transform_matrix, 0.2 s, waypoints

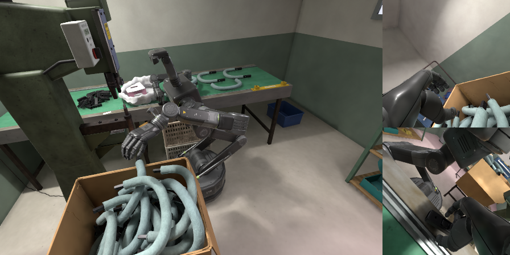R 148 -381 759, 0 0 -100, -10 100 0, 29, tips 15 16 124, 15 77 125, 6 44 67, -10 42 58, -22 40 53. L 444 519 1019, 52 24 -82, -74 -35 -57, 47, tips 15 -16 124, 21 -78 125, 4 -78 125, -12 -78 122, -27 -81 109. Base. Camera 390 1102 1494, -26 -78 -57, -93 36 -7
right matrix: -0.995 -0.097 0.003 0.148 -0.097 0.995 -0.001 -0.381 -0.003 -0.002 -1.000 0.759; gripper: 0.029; thumb: 0.015 0.016 0.124; index: 0.015 0.077 0.125; middle: 0.006 0.044 0.067; ring: -0.010 0.042 0.058; little: -0.022 0.040 0.053
left matrix: 0.423 -0.742 0.520 0.444 -0.906 -0.348 0.241 0.519 0.002 -0.573 -0.819 1.019; gripper: 0.047; thumb: 0.015 -0.016 0.124; index: 0.021 -0.078 0.125; middle: 0.004 -0.078 0.125; ring: -0.012 -0.078 0.122; little: -0.027 -0.081 0.109
base: 0.000 0.000 0.000

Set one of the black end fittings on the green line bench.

right matrix: -0.995 -0.097 0.003 0.148 -0.097 0.995 -0.001 -0.381 -0.003 -0.001 -1.000 0.759; gripper: 0.035; thumb: 0.015 0.014 0.124; index: 0.014 0.079 0.125; middle: 0.006 0.044 0.073; ring: -0.010 0.041 0.065; little: -0.021 0.040 0.059
left matrix: 0.423 -0.742 0.520 0.444 -0.906 -0.348 0.240 0.519 0.003 -0.573 -0.819 1.019; gripper: 0.046; index: 0.021 -0.078 0.126
